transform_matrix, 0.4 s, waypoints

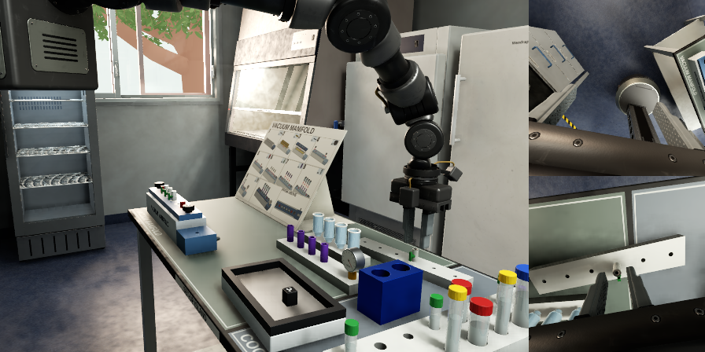R 365 -737 67, 0 0 -100, -62 -78 0, 28. L 503 384 452, 0 0 -100, 0 -100 0, 110. Base. Camera -502 -669 362, 94 28 -20, 29 -96 0
right matrix: 0.781 -0.624 0.002 0.365 -0.624 -0.781 -0.001 -0.737 0.002 0.000 -1.000 0.067; gripper: 0.028
left matrix: 1.000 0.000 0.000 0.503 0.000 -1.000 0.000 0.384 0.000 0.000 -1.000 0.452; gripper: 0.110
base: 0.000 0.000 0.000

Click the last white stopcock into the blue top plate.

right matrix: 0.781 -0.624 0.001 0.365 -0.624 -0.781 0.000 -0.737 0.001 0.000 -1.000 0.039
left matrix: 1.000 0.001 -0.001 0.503 0.001 -1.000 0.000 0.384 -0.001 0.000 -1.000 0.452
base: 0.000 0.000 0.001
